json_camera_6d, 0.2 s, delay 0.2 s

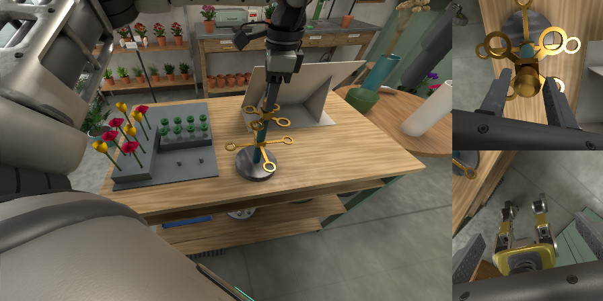R 227 -50 127, 0 67 74, 87 37 -33, 110. L 108 -125 407, 0 67 74, 15 -74 66, 39. Base. Head 30 48. Camera 483, 0 -67 -74
{"right": {"position": [0.227, -0.050, 0.127], "rotation": [0.500, -0.644, 0.579, 0.866, 0.373, -0.334], "gripper": 0.110}, "left": {"position": [0.108, -0.125, 0.407], "rotation": [-0.989, -0.111, 0.095, 0.146, -0.736, 0.661], "gripper": 0.039}, "base": [0.000, 0.000, 0.000], "head": [0.523, 0.838]}

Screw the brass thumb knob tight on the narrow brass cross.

{"right": {"position": [0.227, -0.050, 0.127], "rotation": [0.500, -0.644, 0.579, 0.866, 0.372, -0.334], "gripper": 0.110}, "left": {"position": [0.108, -0.125, 0.407], "rotation": [-0.990, -0.109, 0.094, 0.144, -0.736, 0.662], "gripper": 0.004}, "base": [0.000, 0.000, 0.000], "head": [0.522, 0.838]}
